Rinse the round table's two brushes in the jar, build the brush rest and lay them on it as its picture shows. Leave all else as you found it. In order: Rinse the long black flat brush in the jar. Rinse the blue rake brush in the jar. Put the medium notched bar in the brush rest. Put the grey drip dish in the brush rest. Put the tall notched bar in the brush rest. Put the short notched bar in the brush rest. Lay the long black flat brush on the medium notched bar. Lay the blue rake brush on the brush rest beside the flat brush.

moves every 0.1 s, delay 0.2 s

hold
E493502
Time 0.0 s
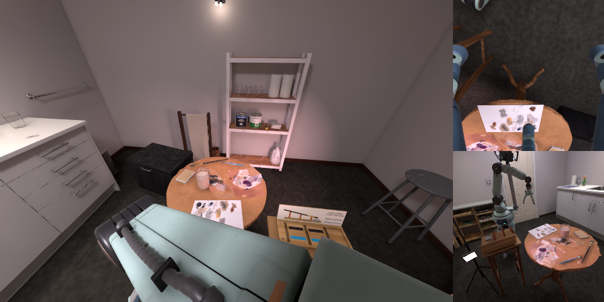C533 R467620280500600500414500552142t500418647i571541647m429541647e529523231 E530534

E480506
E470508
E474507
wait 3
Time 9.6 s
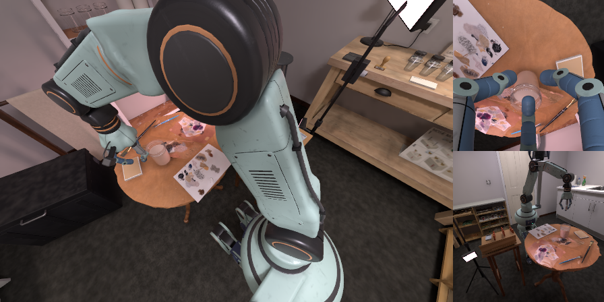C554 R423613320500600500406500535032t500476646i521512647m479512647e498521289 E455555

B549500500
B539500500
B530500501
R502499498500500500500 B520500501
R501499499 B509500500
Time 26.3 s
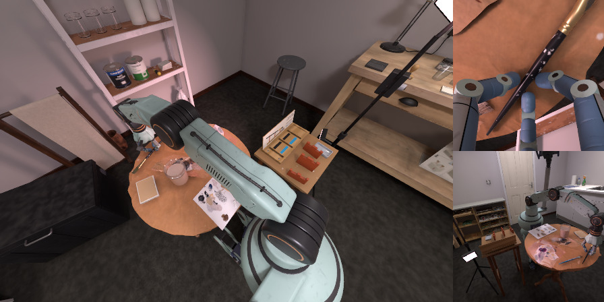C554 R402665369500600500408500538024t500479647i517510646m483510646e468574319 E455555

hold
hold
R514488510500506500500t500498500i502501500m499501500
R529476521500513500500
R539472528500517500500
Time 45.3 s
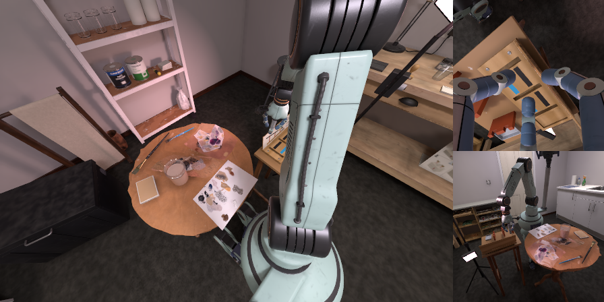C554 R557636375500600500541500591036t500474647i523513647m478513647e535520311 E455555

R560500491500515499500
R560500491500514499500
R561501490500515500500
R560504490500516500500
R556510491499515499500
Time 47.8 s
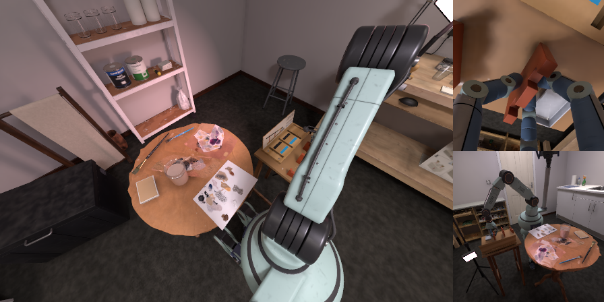C554 R614664363500600500579500562017t500483647i514509647m486509647e570538326 E455555

Rt500523487
hold
hold
R488487505501499498500
R475476510502498496500
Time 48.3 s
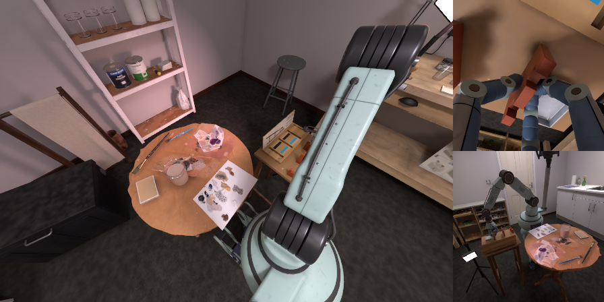C554 R614664363500600500579500562006t500485645i506507643m495507642e570538326 E455555

R460478516504496494500
R449486521505495493500
R445490523505495492500
R447493522505495492500
R461502515504496495500
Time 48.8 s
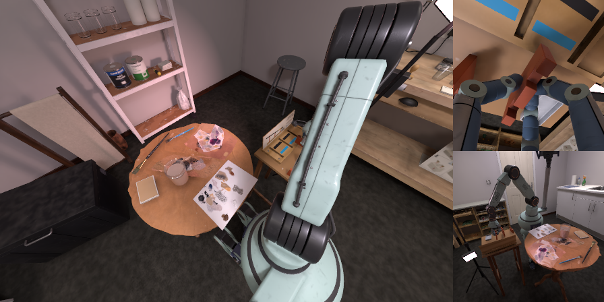C554 R599656370509599505575490565006t500485645i506507643m495507642e555530323 E455555

R478511508502498498500
R492510503
hold
R500500500
hold
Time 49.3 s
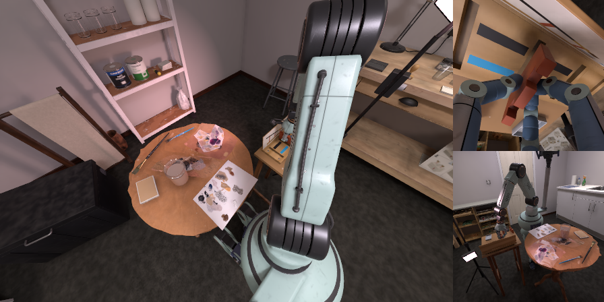C554 R581657377517598511570480568006t500485645i506507643m495507642e544529323 E455555

hold
R502503500501500500500
R502506499501500499500
R501507499
R500505499
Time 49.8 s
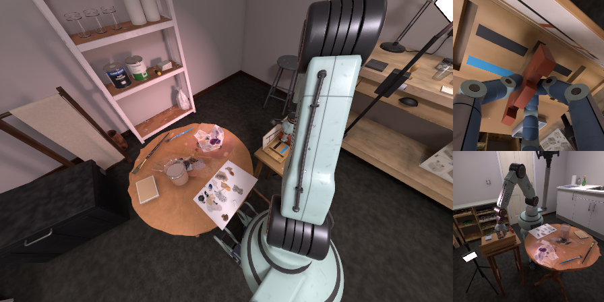C554 R582658378517598512570480568006t500485645i506507643m495507642e544529324 E455555

R499503500
R499501501
R499501500502500502500
R501502499504500504500
R501501497
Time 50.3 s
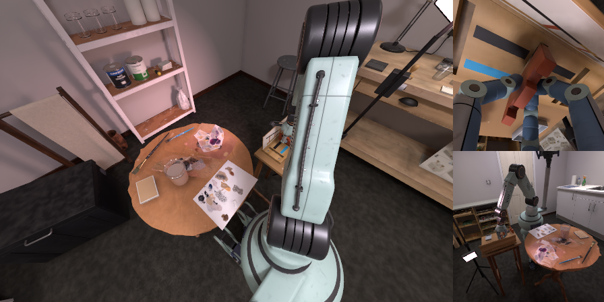C554 R582660377517598512570479568006t500485645i506507643m495507642e545530325 E455555

R500501498500500502500
R501501501495500505500
R505501504490500510500
R506501505488500512500
R506502504489500511500
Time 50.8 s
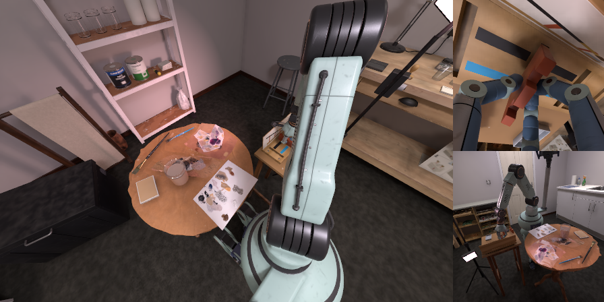C554 R582661377511599513571483568006t500485645i506507643m495507642e547530325 E455555

R504503502493500507500
R501505501
R500506500
R501505500
R501503500
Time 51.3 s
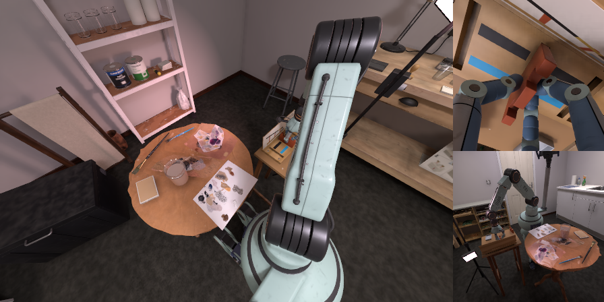C554 R583662378495600498572505569006t500485645i506507643m495507642e554537331 E455555

hold
hold
R500500500t500512494i490492493m510492493
Rt500499500i499500500m501500500
Rt500498500i502501500m498501500
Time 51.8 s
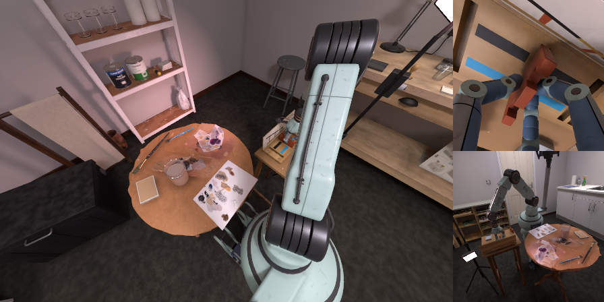C554 R584664379495600498572505569006t500485645i506507643m495507642e554538332 E455555

Rt500496500i503502500m497502500
R500500500t500492500i509504501m490504501
Rt500490500i511504502m488504502
Rt500494501i511503503m488503503
Ri508502502
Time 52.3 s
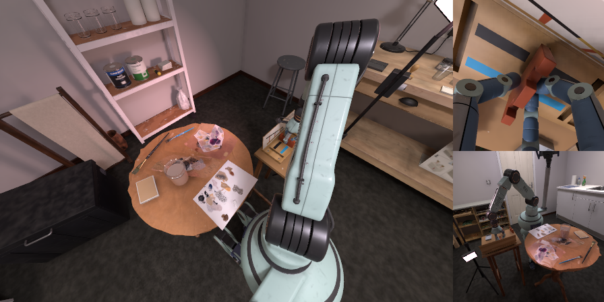C554 R584664379495600498572505569015t500480646i509509643m491509643e554538332 E455555

Ri505501502m495501502
Ri503501501
hold
hold
R503481499i501500500
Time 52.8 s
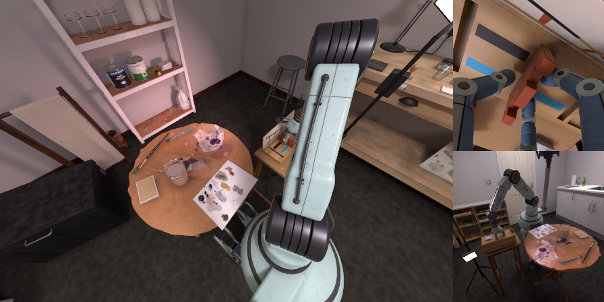C554 R584664379495600498572505569034t500474647i521513646m479512646e554538332 E455555

R507465497500498500500t500495500i506503500m494503500
R517472493501486500500t500483500i516509500m484509500
R526487491500473499500t500478500i520511500m480511500
R533497489500467499500
R535500488500467499500
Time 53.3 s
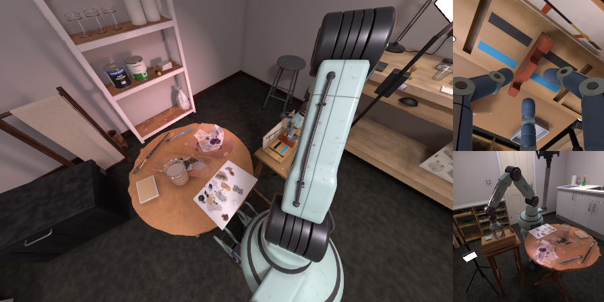C554 R587653377496600498566504575047t500468647i527516647m473515647e554532327 E455555

R536500487501467499500i503502500
R536500486501466499500m499501500
R536500486501466499500
R536500487501466499500
R537500487501466499500
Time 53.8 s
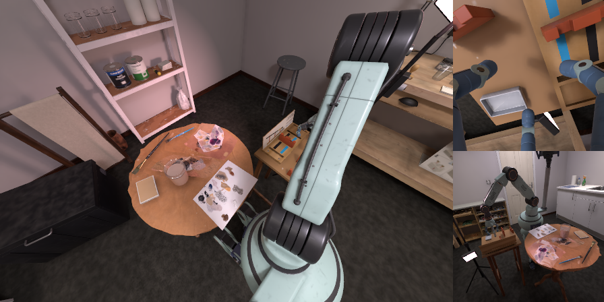C554 R606653370499600498508502600081t500451647i542524647m458524647e563533324 E455555

R536502487500467500500
R532505488500470500500
R527509489501474500500
R516506494501485499500
R505502498500495499500
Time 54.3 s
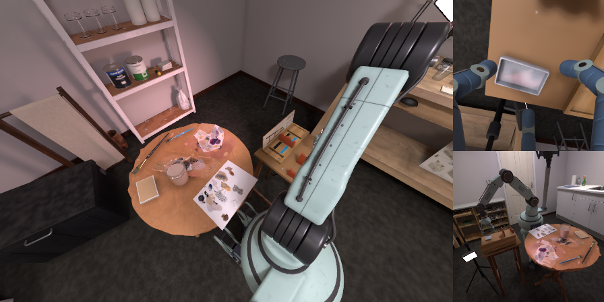C554 R626654363500600499448500586081t500451647i542524647m458524647e574536322 E455555

hold
hold
R503515505
R507530510
R507533509
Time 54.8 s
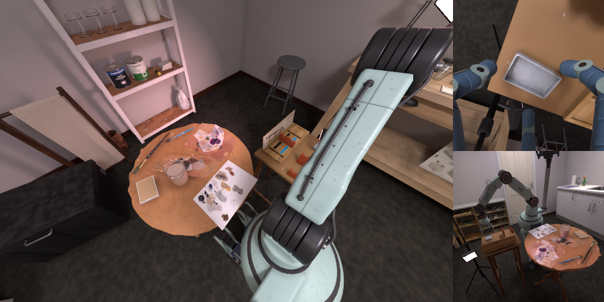C554 R630655361500600500437500578081t500451647i542524647m458524647e577537322 E455555

R504527505
R501516502
hold
hold
Rt500506500i495497500m505497500
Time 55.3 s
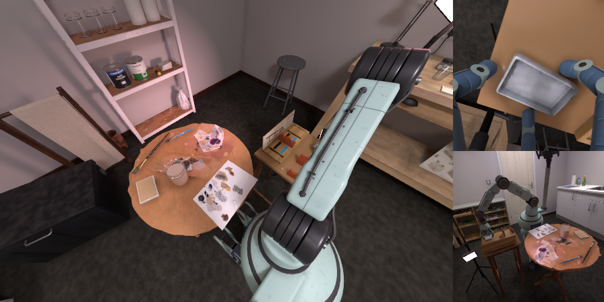C554 R633669365500600500437500578081t500451647i542524647m458524647e582547328 E455555

Rt500512500i490494500m510494500
Rt500512500i490494500m510494500
Rt500512500i489494500m511494500
Rt500502499i497498499m503499499
Rt500506498i491495497m509495497
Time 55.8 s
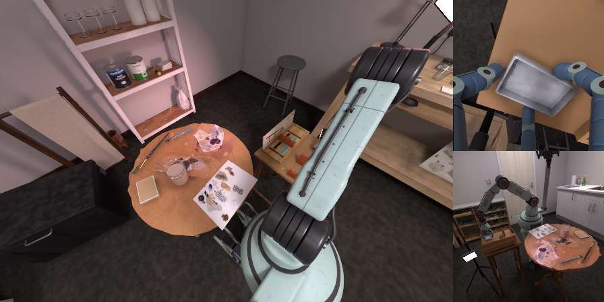C554 R633669365500600500437500578064t500461647i535520647m465520647e582547328 E455555

Rt500511496i484491494m516491494
Rt500513496i483491494m517490494
Rm516491495
hold
Ri484491495
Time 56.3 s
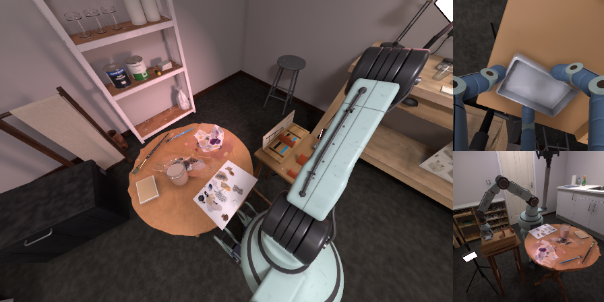C554 R632669365500600500437500578060t500463646i533519646m467519646e582547328 E455555

hold
hold
R494488508501499500500
R487477518502498500500
R479479529504497499500
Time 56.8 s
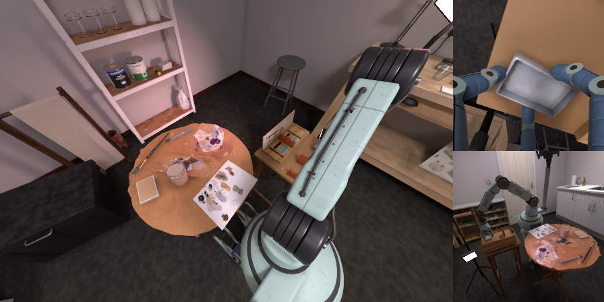C554 R633669365500600500437500578060t500463646i533519646m467519646e582547328 E455555

R473487537505497498500
R469491542506496498500
R469492543506496499500
R469492543506496499500
R471494540506496499500
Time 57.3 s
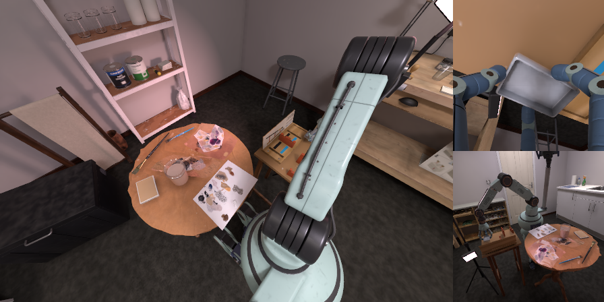C554 R621660382503600507433496574060t500463646i533519646m467519646e572543330 E455555

R480503527504497500500
R490512513502499500500
R497511504
R500503501501500500500
R500500499
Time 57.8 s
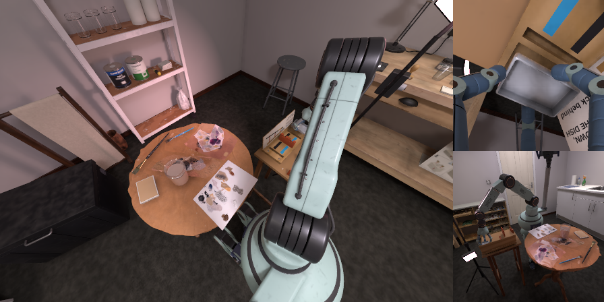C554 R608660399504599515429492570060t500463646i533519646m467519646e565545335 E455555

hold
Ri484492495m517492495
R500503500
R500506500500501500500
R500507500
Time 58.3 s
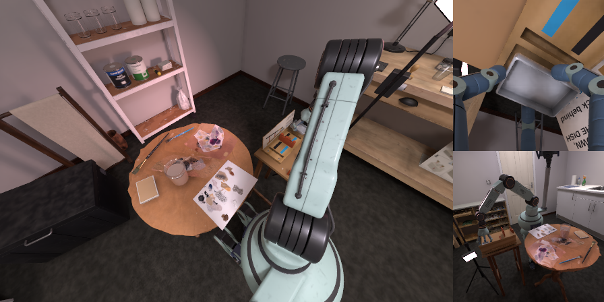C554 R608661399504599516429492570060t500463646i533519646m467519646e565546335 E455555

R500506499500502500500
R500504495
R500501493
R501501496496499502500
R501503500491499503500
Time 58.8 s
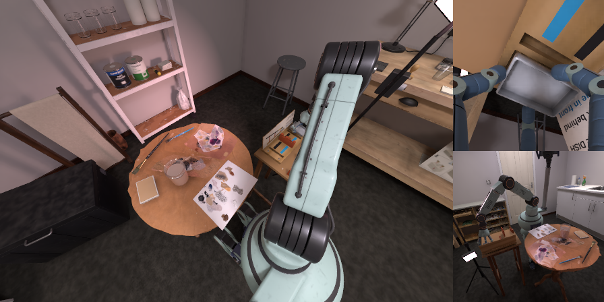C554 R608665398504599516430492571060t500463646i533519646m467519646e566547336 E455555

R500503501489500503500
R500503501490500502500
R500503500493500501500
R500502500
hold
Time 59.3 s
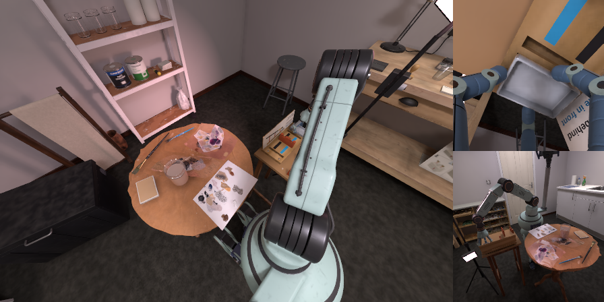C554 R609666399500600503430498571060t500464646i533520646m466520646e568553339 E455555

hold
Rt500507499i488493497m514493497
R500499500t500502499i496498499m505498499
Rt500499500i501501500m499500500
Rt500497500i503502500m497502500
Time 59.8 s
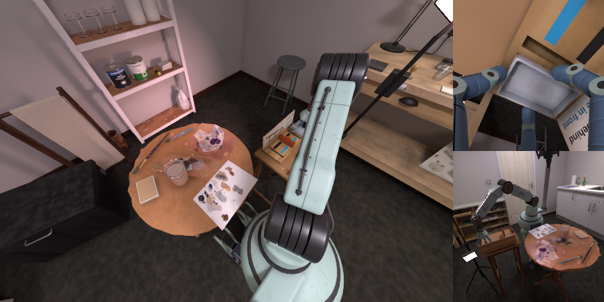C554 R609666399500600500430500572060t500464646i533520646m466520646e568554340 E455555

Rt500495500i504502500m496502500
Rt500489500i508504500m492505500
Rt500491500i506503500m494503500
Rm497502500
hold
